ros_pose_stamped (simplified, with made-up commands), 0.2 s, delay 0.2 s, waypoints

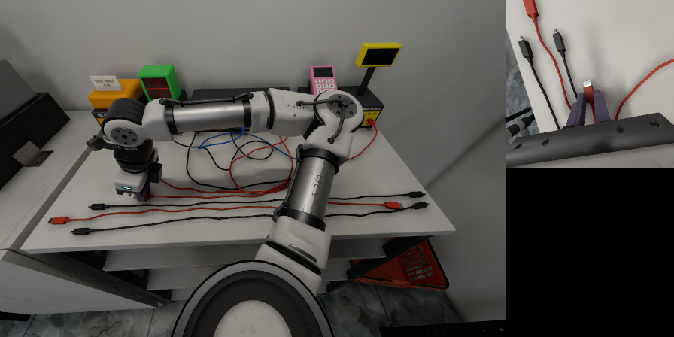R 524 278 20, 0 30 -95, 100 0 0, 16. Base. Head 0 49. Camera 248 0 428, 66 0 -75, 0 -100 0
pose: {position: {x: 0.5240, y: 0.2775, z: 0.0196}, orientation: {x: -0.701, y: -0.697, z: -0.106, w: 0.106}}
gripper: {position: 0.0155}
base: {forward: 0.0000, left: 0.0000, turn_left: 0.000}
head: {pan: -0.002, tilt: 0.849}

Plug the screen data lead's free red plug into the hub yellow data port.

pose: {position: {x: 0.5239, y: 0.2740, z: 0.0381}, orientation: {x: -0.705, y: -0.693, z: -0.107, w: 0.106}}
gripper: {position: 0.0000}
base: {forward: -0.0004, left: 0.0000, turn_left: 0.000}
head: {pan: -0.002, tilt: 0.846}
